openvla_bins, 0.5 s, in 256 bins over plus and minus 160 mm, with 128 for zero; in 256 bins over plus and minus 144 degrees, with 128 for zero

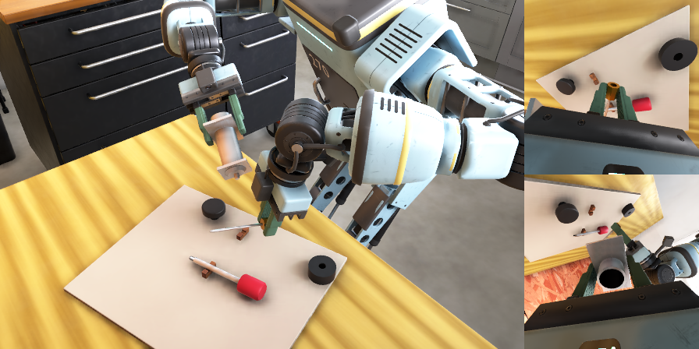R -68 -76 837, 28 88 -39, 94 -33 -8, 52. L 9 83 798, -23 70 67, 32 71 -63, 19. Base. Camera 648, -1 -77 -63

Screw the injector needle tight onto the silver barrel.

128 128 128 128 128 128 96 113 114 120 146 94 107 24 128 128 128
